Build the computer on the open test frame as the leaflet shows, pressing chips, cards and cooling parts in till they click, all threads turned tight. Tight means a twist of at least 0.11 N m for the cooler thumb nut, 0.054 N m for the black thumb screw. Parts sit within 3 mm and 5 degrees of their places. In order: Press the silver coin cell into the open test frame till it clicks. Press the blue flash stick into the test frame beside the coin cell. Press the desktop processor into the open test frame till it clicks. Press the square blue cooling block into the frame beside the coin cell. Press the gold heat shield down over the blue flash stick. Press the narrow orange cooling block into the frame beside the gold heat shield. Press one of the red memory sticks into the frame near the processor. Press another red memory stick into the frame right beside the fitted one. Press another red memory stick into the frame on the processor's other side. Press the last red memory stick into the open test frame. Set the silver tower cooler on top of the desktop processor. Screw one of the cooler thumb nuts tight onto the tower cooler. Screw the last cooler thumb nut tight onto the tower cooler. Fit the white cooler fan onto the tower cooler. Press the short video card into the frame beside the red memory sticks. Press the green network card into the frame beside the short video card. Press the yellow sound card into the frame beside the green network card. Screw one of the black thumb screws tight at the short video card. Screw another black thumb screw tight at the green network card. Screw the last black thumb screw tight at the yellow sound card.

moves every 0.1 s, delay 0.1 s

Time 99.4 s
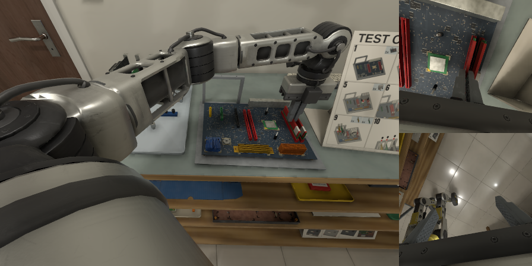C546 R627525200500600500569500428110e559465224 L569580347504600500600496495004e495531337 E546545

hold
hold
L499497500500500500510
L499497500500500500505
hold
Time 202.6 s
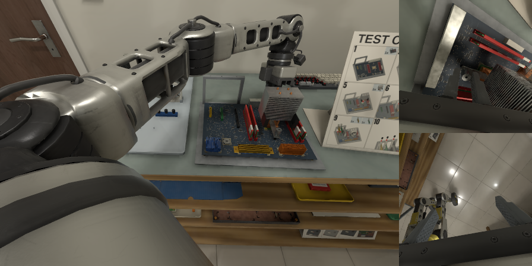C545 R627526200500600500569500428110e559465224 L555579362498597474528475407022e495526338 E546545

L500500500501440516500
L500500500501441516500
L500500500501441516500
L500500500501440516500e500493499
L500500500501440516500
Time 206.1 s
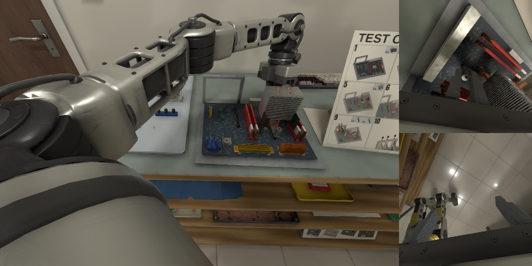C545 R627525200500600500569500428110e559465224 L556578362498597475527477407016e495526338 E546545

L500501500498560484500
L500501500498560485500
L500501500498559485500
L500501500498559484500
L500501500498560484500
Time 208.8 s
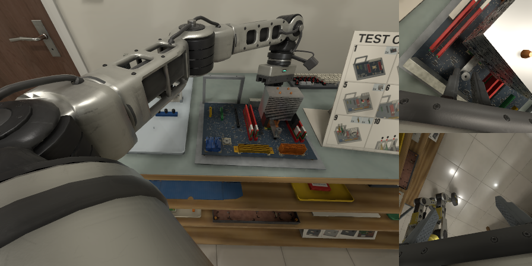C545 R627525200500600500569500428110e559465224 L555579362498597474419483444022e495527338 E546545

L500500500501440516500
L500500500501440516500
L501500500501441516500
L500500500501441516500
L500500500501441516500
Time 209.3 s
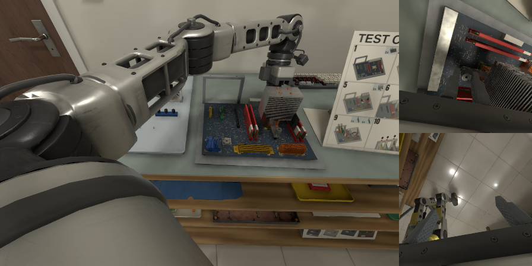C545 R627525200500600500569500428110e559465224 L556579362499597474517475405022e495526338 E546545

L500500500501440516500
L500500500501440516500
L500500500501441516500
L500500500501441516500
L500500500501440516500
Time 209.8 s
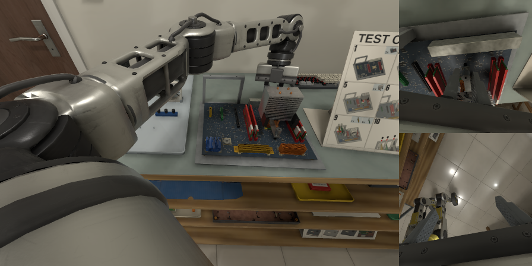C545 R627525200500600500569500428110e559465224 L556579362498597474593492463022e495525338 E546545

L500500500501440516500
L500500500501441516500
L500500500501441516500
L500500500501441516500
L500500500501440516500e499494499
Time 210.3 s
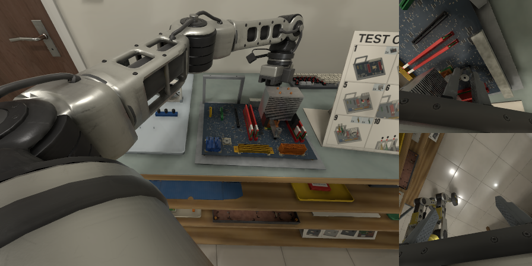C545 R627525200500600500569500428110e559465224 L556579362498597474566520572022e495524338 E546545

L500500500501440515500
L500500500501445514488
L500500500500465509500
L500500500500486504500
hold
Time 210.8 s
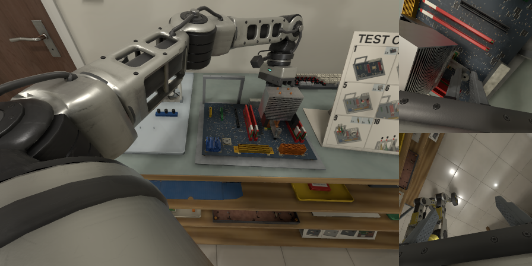C545 R627526200500600500569500428110e560465224 L556579362499597475475524594016e495523338 E546545

L500500500499500500493
hold
hold
L500500500499525494500
L500500500499549487500
L500500500498559484500
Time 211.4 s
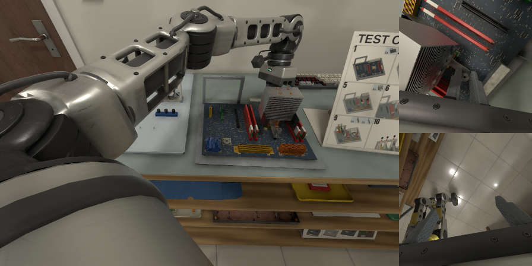C545 R627526200500600500569500428110e559465224 L556579362498597475485524596016e495523338 E546545

L500500500497559484500
L500500500498559484500
L500500500498559484504
L500501500498560485500
L500501500499560485500
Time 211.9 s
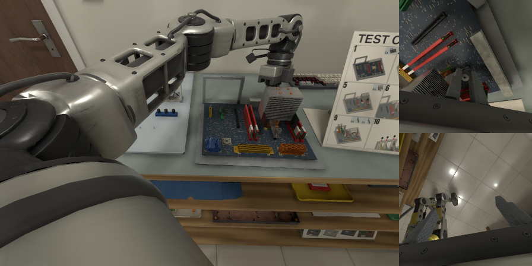C545 R627526200500600500569500428110e560465224 L556579362500597475582515555015e495524338 E546545

L500501500499559484504
L500501500499559484500
L500500500499560484500
L500500500499560483500
L500500500499559483500
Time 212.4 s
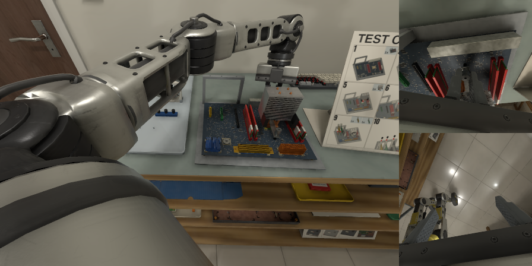C545 R627526200500600500569500428110e559465224 L556579362498597474587489452015e496526337 E546545

L499500500498559483500
L499501500498560483500
L499501500498560484504
L499501500498560484500
L500501500498560484500
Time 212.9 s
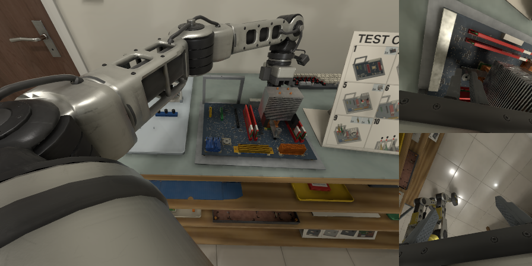C545 R627526200500600500569500428110e559465224 L556579362498597475493475403016e495527338 E546545

L500501500498559484500
L499501500498559485500
L499502500499560485500
L499502500499560485500
L500502500499560485504
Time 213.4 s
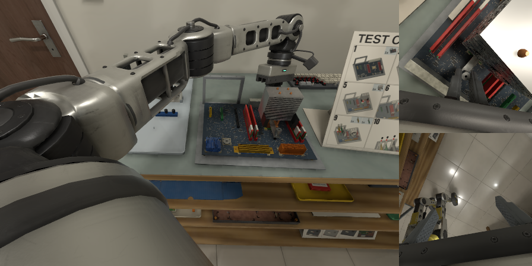C545 R627526200500600500569500428110e559465224 L556579362499597475407490465015e495528338 E546545

L500501500499560485500
L500501500499560484500
L500501500498556484510
L499500500499536490507
L500500500
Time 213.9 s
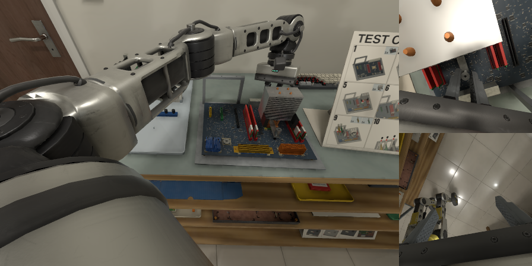C545 R627526200500600500569500428110e559465224 L555579362498597475425515565025e496529338 E546545

L501499499500502499500
hold
hold
hold
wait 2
L500500501500476506500
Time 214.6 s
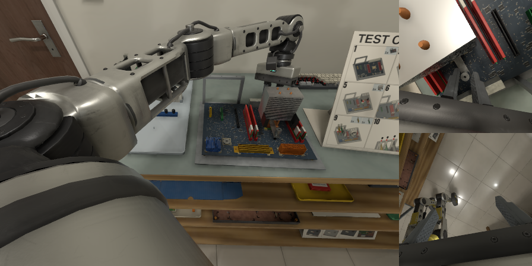C545 R627526200500600500569500428110e559465224 L556579362498597475434518573022e495529338 E546545

L500500500500452513500
L500500500501441516500e500496501
L500500500501441516500
L500500500501441515500
L500501500501441516500
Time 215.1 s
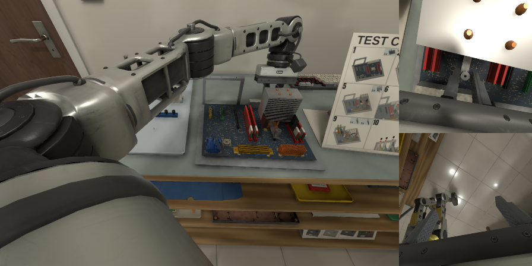C545 R627526200500600500569500428110e560465224 L555580362498597474400497495022e495528338 E546545

L500500500501440516500
L500499500501440516500
L500500500501441516500
L500500500501441516500
L500500500501440516500
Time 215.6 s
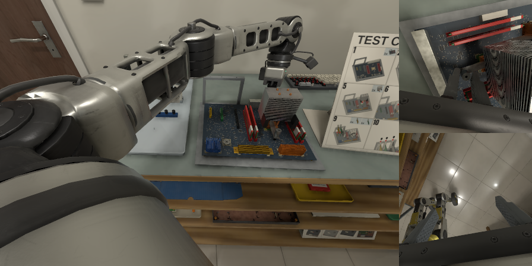C545 R627526200500600500569500428110e560465224 L556580362498597474462475411022e495528338 E546545

L500500500501440516500
L500500500501441516500
L500500500501441516500
Re500501500 L500500500501440516500e499495501
L500500500501440516500
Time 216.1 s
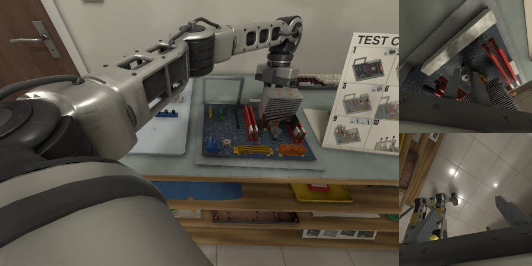C545 R627526200500600500569500428110e560465224 L555580362498596474567482428022e495527338 E546545

L500500500501441516500
L500500500501441516500
L500500500501441516500
L500500500501441516500
L500500500501440516500
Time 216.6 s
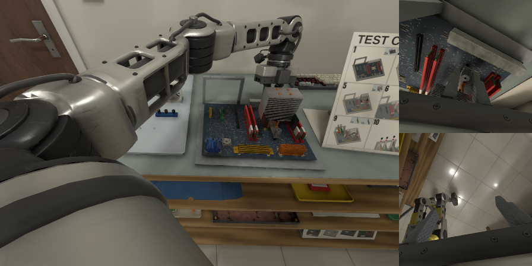C545 R627526200500600500569500428110e560465224 L555579362499597474596509527022e495525338 E546545

L500500500501440516500
L500500500501441516500
L500500500501441516500
L500500500501441516500
L500500500501444515484
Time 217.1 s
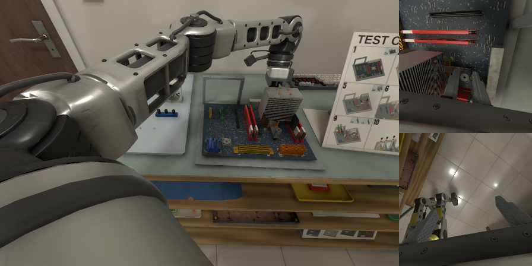C545 R627526200500600500569500428110e560465224 L556579362499597474527525593022e495524338 E546545

L500500500501464509500
hold
L500500500499498501500
hold
hold
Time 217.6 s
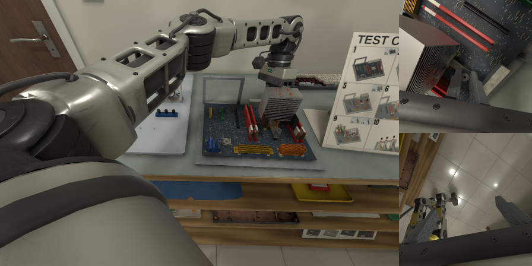C545 R627526200500600500569500428110e560465224 L556579362498597475473523593016e495524338 E546545

L500500500498524493500
L500500500498548487500
L500500500497559484500
L500500500497560484500
L500501500498560484500
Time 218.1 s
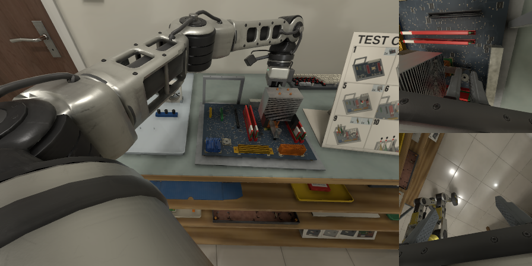C545 R627526200500600500569500428110e560465224 L556579362498597475528524593016e495524338 E546545

L500501500498560484500
L500501500498560484500
L500501500498560485500
L500502500499561485500
L500502500499561485500
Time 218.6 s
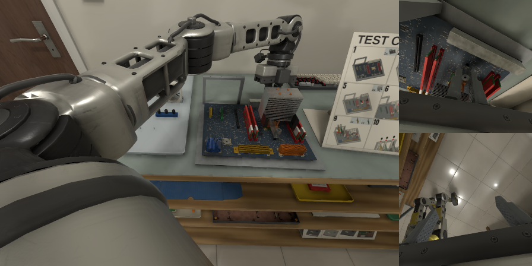C545 R627526200500600500569500428110e560465224 L556579362499597474599505516014e495526338 E546545

L500501500499560484500
L500501500498560483500
L500501500498561482500
L500501500498561482500
L500502500498561483500
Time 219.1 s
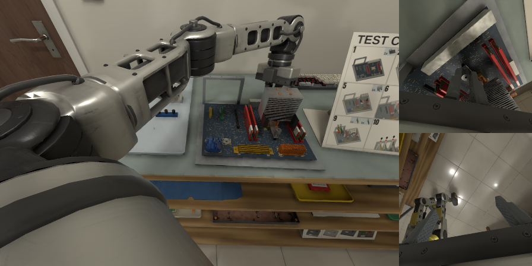C545 R627526200500600500569500428110e560465224 L556579362498597475548479415017e496527338 E546545

L499502500498561483500
L499502500498560484500
L499503500498561484500
L499503500498561485500
L499503500498561485500
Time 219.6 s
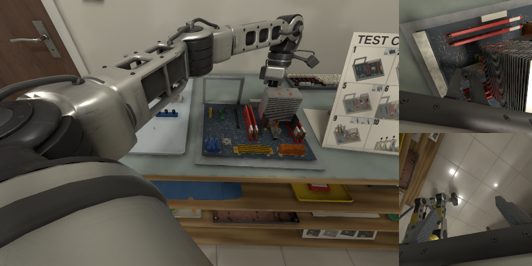C545 R627526200500600500569500428110e560465225 L556579362499597475441479422016e495528338 E546545

L499503500498560485500
L499504500498560485500
L500504500499561485500
L500503499499561485500
L499503498499561485500
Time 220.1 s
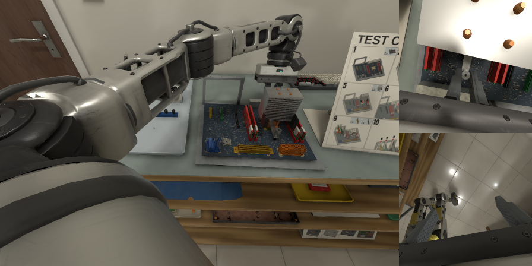C545 R627526200500600500569500428110e560465224 L556579362499597475402503518015e495528338 E546545

L499503499499556485500
L500503500499537490500
L500503500499515495500
hold
hold
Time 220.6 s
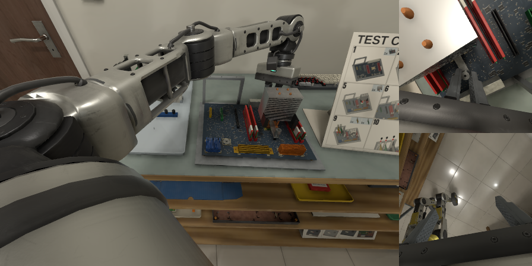C545 R627526200500600500569500428110e559465224 L556579362498597475434518573016e495529338 E546545

L499503500499500500510
L499503500499500500508
hold
hold
hold
hold
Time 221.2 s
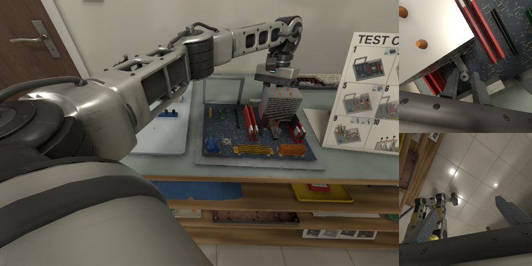C545 R627526200500600500569500428110e560465224 L555580362498597474434518573024e495529338 E546545

L500495500
L500489500
L500478500
L501469500
L501460500
L500457499
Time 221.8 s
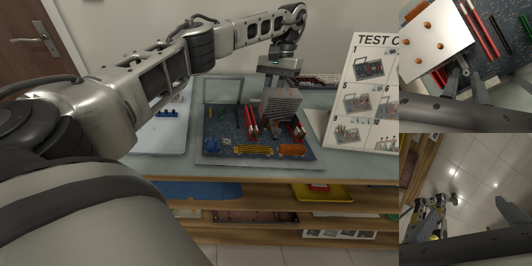C545 R627526200500600500569500428110e560465224 L555571362498597474434518573024e496525337 E546545

L495460500501494501500
L489468502501487503500
L481480505502476506500e481487508
L474490505502467508540
L469498506503461509540
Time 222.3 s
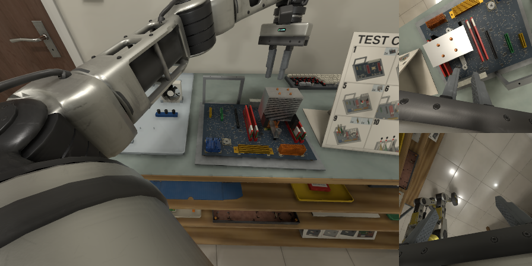C545 R627526200500600500569500428110e560465224 L551553363499597476421514559024e493516338 E546545

L467502506503459510540
L467504507503458509540
L467503507503458509532
L467503507503457508500
L467503507503457508500
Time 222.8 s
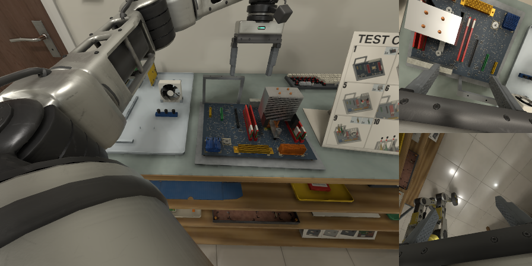C545 R627526200500600500569500428110e560465224 L534553366499598481401497490096e473516344 E546545

L467503507503458507500
L468503508502458507500
L468503508502457507500
L468503508503457506500e470499497
L467503508503457506500
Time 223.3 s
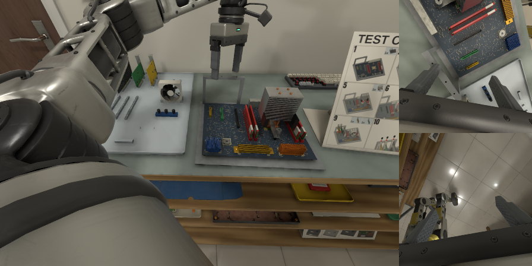C545 R627526200500600500569500428110e560465224 L517555370499599485438488423096e456517344 E546545

L467503509503457505500
L468504509503457505500
L468504509503457505500
L468505510503457504500
L468506511503458503500
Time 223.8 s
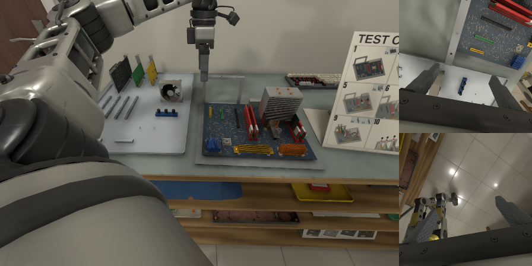C545 R627526200500600500569500428110e560465224 L500556375500600491513491401096e441519342 E546545

L469506512503458503500
L469506512503457503500
L470506513503457502500
L470507515503457502500
L472506517503459501500
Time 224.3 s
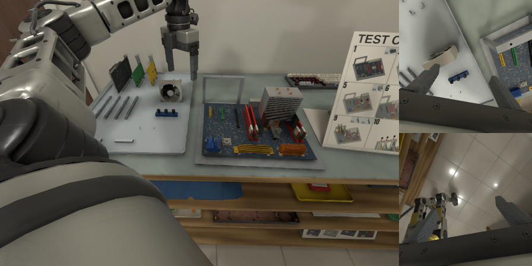C545 R627526200500600500569500428110e559465224 L484559380500600495574497433096e429522338 E546545

L476506517502462501500
L483504514502471500500
L489503510501481500500
L495501505501491500500
hold
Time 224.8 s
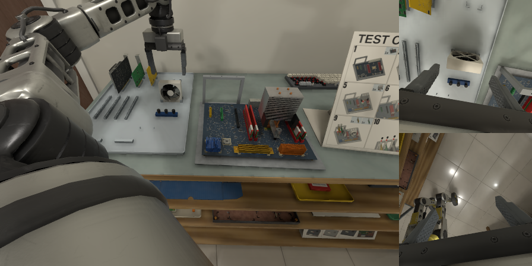C545 R627526200500600500569500428110e560465224 L472562388500600500600500492096e425524336 E546545

hold
L501500500500500500500
hold
L500502500
L500506500
L500513500
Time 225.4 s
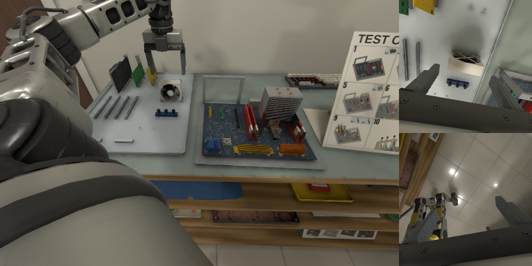C545 R627526200500600500569500428110e559465224 L472563389500600500600500497096e425524336 E546545

L500519500
L500522500
L500521500
L500517500
L500512500
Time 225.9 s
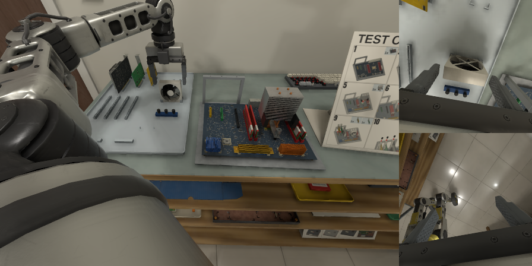C545 R627526200500600500569500428110e560465224 L472573389500600500600500497096e424526335 E546545

L500507500
hold
hold
L500499500500501500478
hold
L500500500500500500500
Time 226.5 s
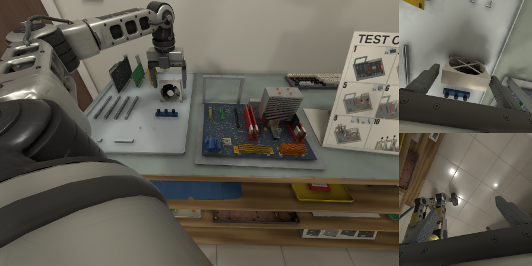C545 R627526200500600500569500428110e559465224 L472575389500600500600500497096e424526335 E546545

hold
hold
L500500500500500500494
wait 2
L500496500
L501489499e502495500
L505478497e503492501
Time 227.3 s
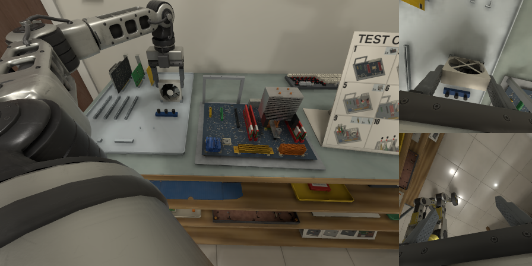C545 R627526200500600500569500428110e559465224 L472574389500600500600500496079e424526335 E546545

L510469493
L518462488
L524457485
L528456482
L530458480
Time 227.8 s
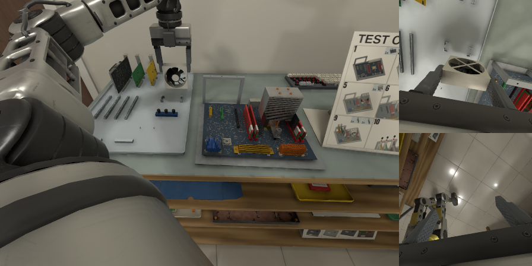C545 R627526200500600500569500428110e560465224 L480556384500600500600500496079e428522337 E546545

L533465478
L537473476
L542483472e525486507
L546489470500501500500e526487506
L547492469e528486505
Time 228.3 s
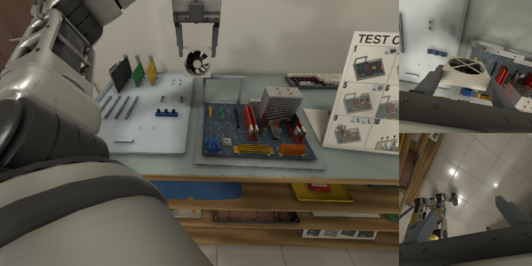C545 R627526200500600500569500428110e559465224 L500541370500600500600500496079e439515340 E546545

L547493469e530483503
L546493469e532482501
L547492470e535484500
L547493470e538486499
L547494469e538482495
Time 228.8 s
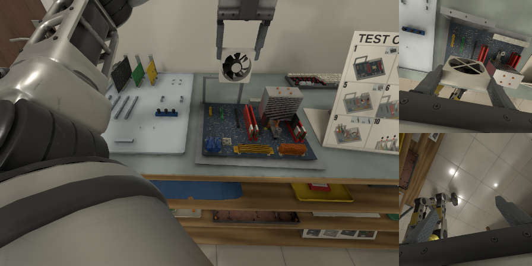C545 R627526200500600500569500428110e559465224 L525537354500600500600500496079e456506342 E546545

L546496469e538482492
L545499470500501499500e539487491
L541509473e536496493
L535520478e530503495
L525530487500500500500
